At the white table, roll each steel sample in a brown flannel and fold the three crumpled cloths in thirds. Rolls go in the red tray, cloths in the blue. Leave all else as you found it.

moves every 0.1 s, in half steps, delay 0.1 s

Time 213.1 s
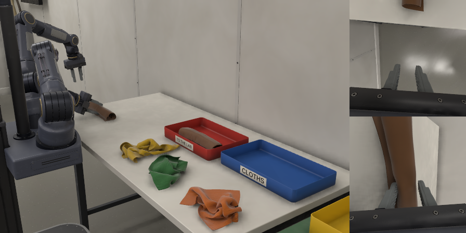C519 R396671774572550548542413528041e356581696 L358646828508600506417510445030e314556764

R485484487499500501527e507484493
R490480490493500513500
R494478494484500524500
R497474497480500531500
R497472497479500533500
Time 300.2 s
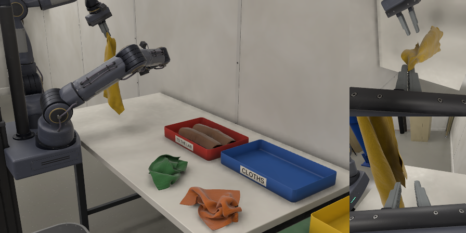C519 R436616745425541552557501582026e455579642 L418573751532592522423539449002e326536713

R499498499
hold
R496500501
R486508508
R473514515
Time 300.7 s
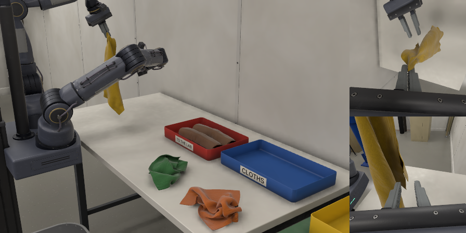C519 R435616746425541552557500582026e455579642 L418574751532592522423539449002e326536713

R467518518
R471516516501500499500
R477512514
R480508511
R484506507
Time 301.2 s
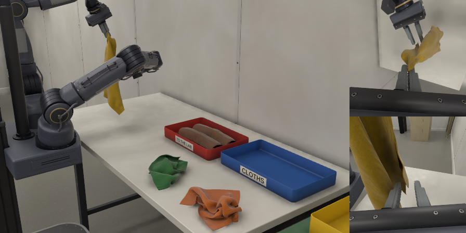C519 R428620750425541552557500582026e455580645 L418574751532592522423539449002e326536713

R490504504
hold
hold
R499500499500500500474
hold
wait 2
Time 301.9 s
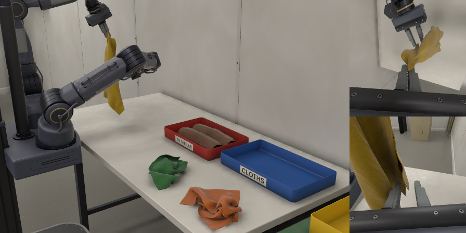C519 R427622751425541552557500582026e455580646 L418574751532592522423539449002e326536713

hold
hold
hold
hold
R512492486497508491500 L503500503500500497500
R527486474495516483500 L508500506502500496500
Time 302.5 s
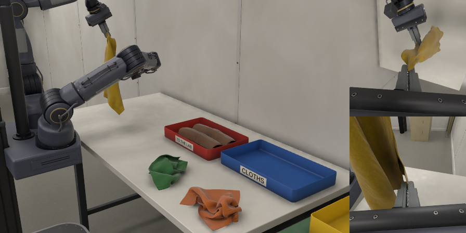C519 R427622751425541552557500582002e455580646 L418574751532592522423539449002e326536713

R535480467493522479500 L513500507503500494500
R536480468492522477500 L514502509503500494500e514500489
R537480473492520477500 L517504512503500494500e517500489
R539480474492520477500 L518504513503500494500
R540478475492520477500 L521504513503500494500
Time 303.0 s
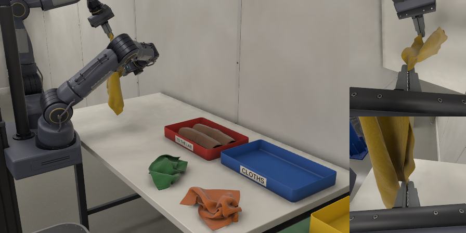C519 R436617744443556560570493572002e448567635 L422574753536590523425543450002e329536711

R540476475492522477500 L520504512503500494500
R540476475491522479500 L521504513503500494500
R540474478492520477500 L521504516503500494500
R544472480492520474500 L525504518504500493500
R547470480491520470500 L529504516507500490500
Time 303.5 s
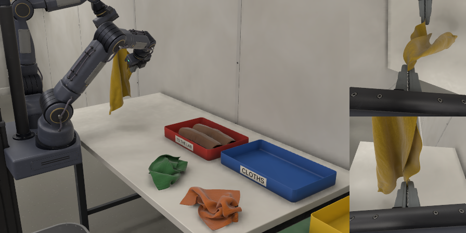C519 R447611738468570564579483558002e438556628 L428576757540588526427547451002e333536711

R551466479489520469500 L531506518507500490500
R554462481489520469500 L534508518507500490500
R557460484491520470500 L538508519507500490500
R557460484491520470500 L539508521506500489500
R554464487489520469500 L539508521504500490500
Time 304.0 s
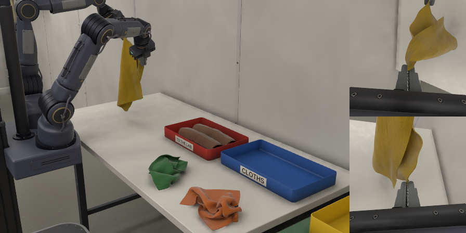C519 R461603733500580560582465546002e428549627 L437578762546583531431556454002e339537710

R554464490489522469500 L539508518506500492500
R551468493489522469500 L538508516507500490500e534508492
R545470495491520470500 L536508518507500490500
R538474499492512474500 L532508516504500490500
R535478502495506477500 L532508516504500490500
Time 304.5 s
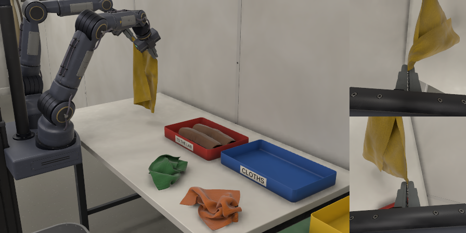C519 R475594731532580550577447535002e422546631 L448581767553577535436563457002e348539710

R534480504496502479500 L531508515506500492500
R532480502498502480500 L528508515504500493500
R530482502496502482500 L527508513504500493500
R528482503496502482500 L529508513506500492500
R527484505495502480500 L528508512506500492500
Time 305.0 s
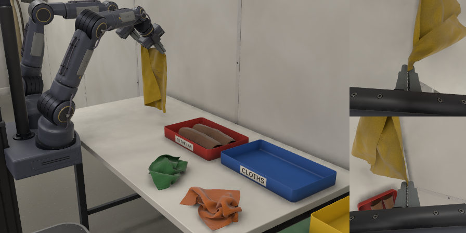C519 R484589732548575545568435535002e421545634 L456583772558572538440569459002e354540711

R525486506498502480500 L527506513504500493500
R524488508498502480500 L524506513504500493500
R521492508496502482500 L524506510504500493500
R511494506497500489500 L514504506
R503496503500500494500
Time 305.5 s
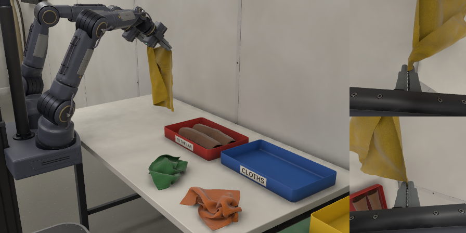C519 R492586734561567542556426537002e421546638 L464586775562567541445574462002e359542712

R499496499 L497498500501500499500
hold
hold
hold
hold
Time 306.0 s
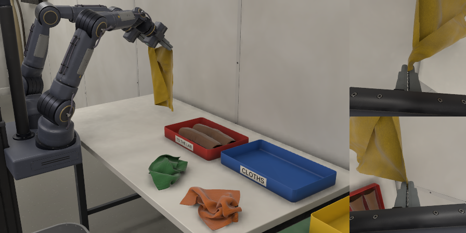C519 R492586734563566542555425537002e421546639 L464586776563566542445575463002e360543712

L497498497
hold
hold
hold
hold
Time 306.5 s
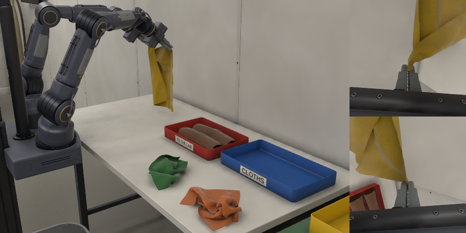C519 R492586734563566542555425537002e421546639 L464586775563566542445575463002e360543711

hold
hold
hold
hold
hold
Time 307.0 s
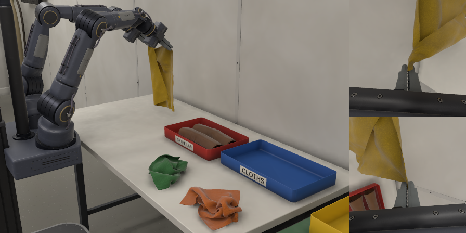C519 R492586734563566542555425537002e421546639 L464586775563566542445575463002e360543711

hold
hold
hold
hold
hold
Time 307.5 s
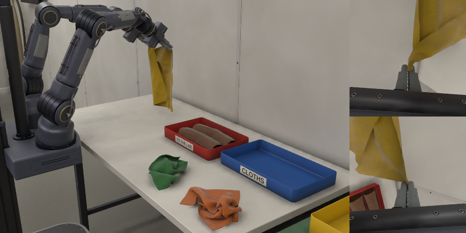C519 R492586734563566542555425537002e421546639 L464586775563566542445575463002e360543711

hold
hold
hold
R482490498498500504500 L488520481490502501500
R466480496496500507500 L480544464479502501500e484494507
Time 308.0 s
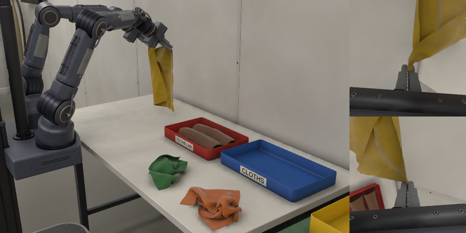C519 R492586734562566542555425537002e421546639 L464586775563566541445575463002e360543711

R455474496494500508500 L473554457474502502500e481492509
R456478495494500508500 L473550457473504504500e481492515
R459480495494500508500 L474548458473504504500
R459482495494500508500 L473544463473502504500
R461484493494500508500 L472538465473502504500
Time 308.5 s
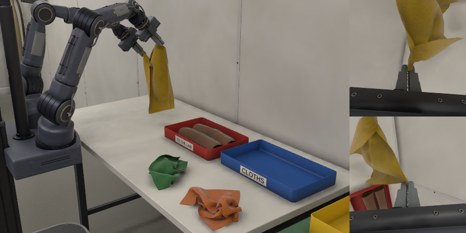C519 R482581733557573538561431540002e418544638 L458600764562575523442563448002e354540714

R458484493494500508500 L470536468472504502500
R455488491494500508500 L468536470473506501500
R454492489494500508500 L467532471474506502500
R451492489493500510500 L465530470474506502500
R448492489493500510500 L464530468474508502500
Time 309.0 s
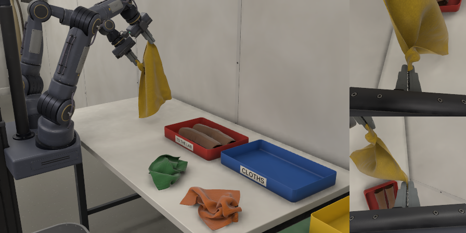C519 R471578731551579534566438544002e416543637 L450610756560580502439548437002e348539722

R448492489494500508500 L467526471474508502500
R449492488496500510500 L471522475474508502500
R455494488494500511500 L476516478474508502500
R462496489493500510500 L483510483474508502538
R470498492493500510500 L493502490484504501500
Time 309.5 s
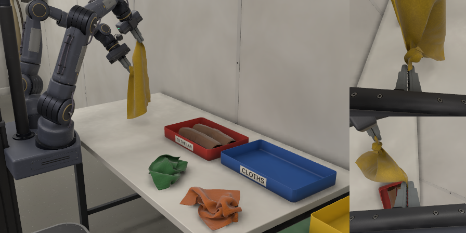C519 R458576728544585530571447547002e413542636 L443616750559578479434532432002e344539729

R479498492494500508500
R487498495497500506500
R494498497 L497498497497502500500
L494500497487506498500
L492502500477510497500
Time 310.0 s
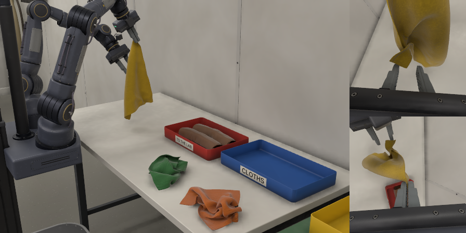C519 R455576727540588527573452549002e413542637 L443616749558577473432527432040e344540731

L487504504472514497500e523514527
L481506507470516495500
L474508511470516495500
L467512518470514495500
L463514525470514495500
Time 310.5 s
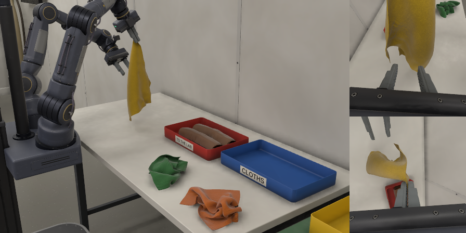C519 R455576727540588527573452548002e413542637 L438618751555565447424513436040e349544739

L458518529470514495500
L454522533470514495500
L453522531472514497500
L468514522482510498500
L487504507
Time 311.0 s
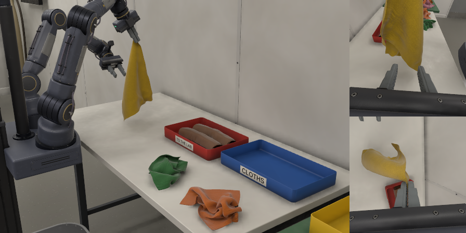C519 R455576727540588527573452549002e413542637 L427623759550546426417500444040e355552752

hold
hold
hold
hold
L500498497
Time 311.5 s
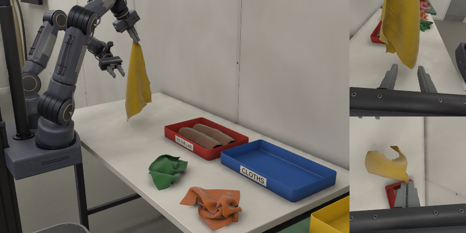C519 R455576727540588527573452549002e413542637 L427623760549545426417499445040e356553754

R500500497 L502498496
hold
hold
hold
hold
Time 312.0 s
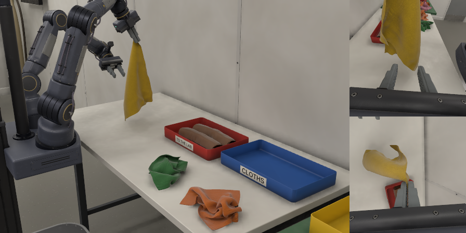C519 R455576727540588527573452549002e413542637 L427623759549545426417500445040e356553754

hold
hold
hold
hold
hold
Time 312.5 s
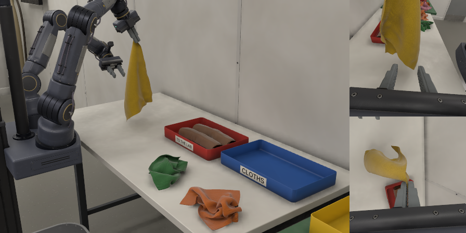C519 R455576727540588527573452549002e413542637 L427623759549545426417499445040e356553754

hold
hold
hold
hold
hold
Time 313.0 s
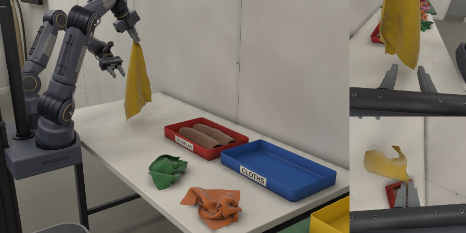C519 R455576727540588527573452549002e413542637 L427623759549545426417499445040e356553754

hold
hold
hold
hold
hold
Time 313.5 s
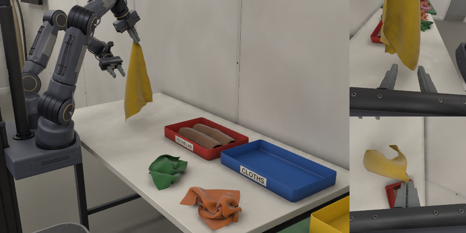C519 R455576727540588527573452549002e413542637 L427623759549545426417499445040e356553754

hold
hold
hold
hold
hold
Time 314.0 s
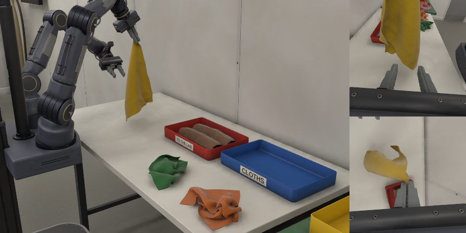C519 R455576727540588527573452549002e413542637 L427623759549545426417499445040e356553754

hold
hold
hold
hold
hold
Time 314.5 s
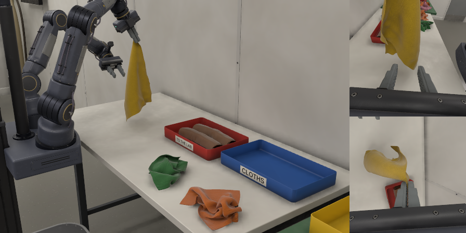C519 R455576727540588527573452549002e413542637 L427623759549545426417499445040e356553754

hold
hold
hold
hold
hold
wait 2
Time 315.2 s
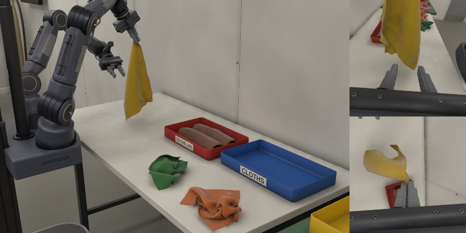C519 R455576727540588527573452549002e413542637 L427623759549545426417499445040e356553754

hold
hold
hold
hold
hold
L499498496500498500488
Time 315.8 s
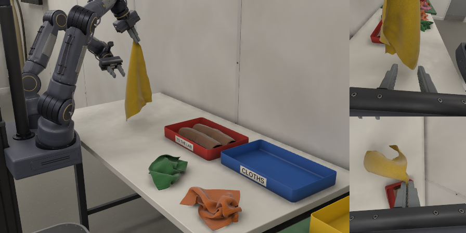C519 R455576727540588527573452549002e413542637 L427623759549545426417499445040e356553754

L500494492497486497500
L503488486496472493500
L505486485495466491500e464474477
L507486485495466491500
L512490486496466493500
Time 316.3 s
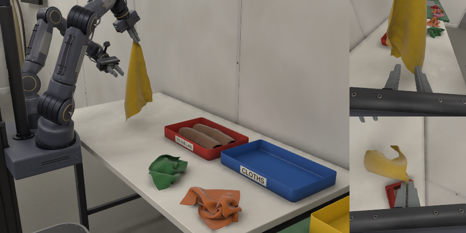C519 R455576727540588527573452549002e413542637 L428621757565540435429501430028e350549751

L510492487496466493500
L510492487496466493500
L512494486495466491500
L513494488495466491500
L513494488496466493500
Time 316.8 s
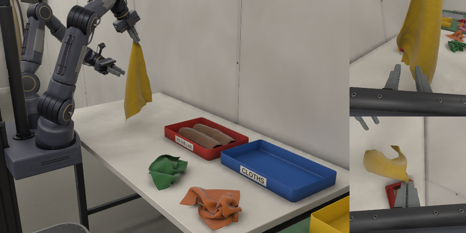C519 R455576727540588527573452549002e413542637 L431620754584532457454501411028e341544746

L513494488496466493500
L513496488496468493500
L516500488497480494500
L520504486499492499500
L527506488
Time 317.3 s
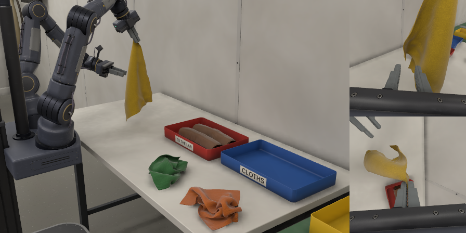C519 R455576727540588527573452549002e413542637 L435619751594526478477500403028e336542743

L533506491
L536510494
L537510492
L524506496
hold
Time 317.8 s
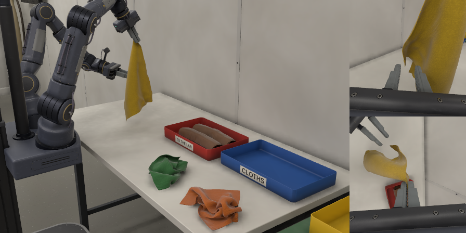C519 R455576727540588527573452549002e413542637 L445622750594527478477500403028e345544744

L499498499
R497498497
L502500496
L516504496
L534506495
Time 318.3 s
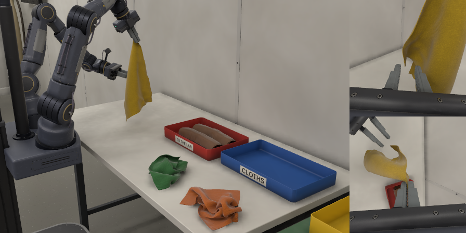C519 R455576727540588527573452549002e413542637 L445622749594527478477500403028e346545744

L538508494
L536508494
L528506495
L523504495
L516502496
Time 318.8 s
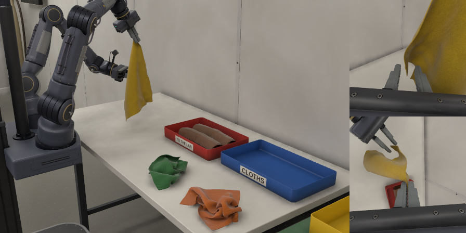C519 R455576727540588527573452549002e413542637 L455625748594527478477500403028e354547744

L509500497
hold
hold
L499500499500500500472
hold
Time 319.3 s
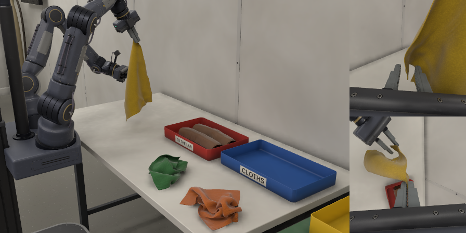C519 R455576727540588527573452549002e413542637 L456625748594527478477500403028e356548744

hold
L499498499
hold
hold
hold
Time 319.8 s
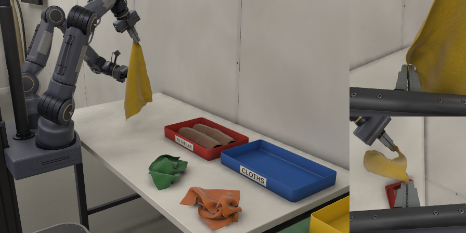C519 R455576727540588527573452549002e413542637 L457625748594527478477500403002e356548744

hold
R499498499 L499496499501500501500
R506500500501500499500 L494490506507502507500
R513500499502500496500 L490482513514504514500
R517502500502500496500 L487478518518504519500
R517502500504500496500 L487478518518504519500
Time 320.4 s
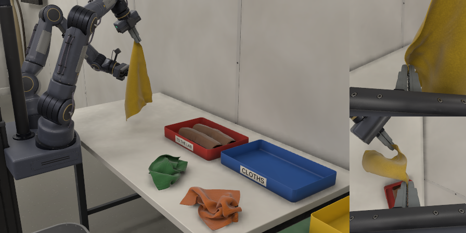C519 R456576727541587527573451548002e413542637 L456623750592533478475503403002e353546743

R520504500504500496500 L490476518518504519500
R521504499503500494500 L490476518517504520500
R520504500503500494500 L490474518517504520500
R520504500503500494500 L491476517518504519500
R523504501504500496500 L493476515518504519500
